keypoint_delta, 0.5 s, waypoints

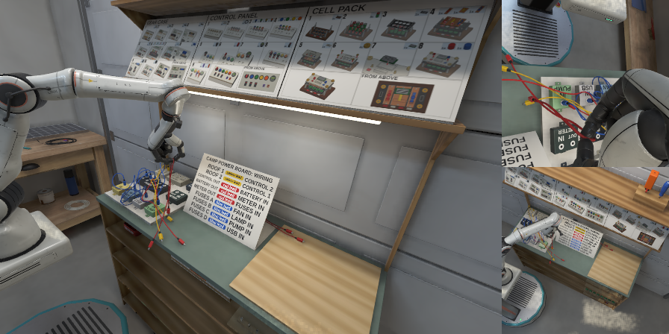R -293 380 876, 32 87 37, -91 39 -13, 0, tips 24 56 154, 27 74 156, 9 64 89, -14 61 79, -31 59 72. Base. Camera 662, 3 40 91, 100 -6 0

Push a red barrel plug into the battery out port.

R468402465530474516533480518t502511495i502489494m500500500r499500500l501500500 B500500500
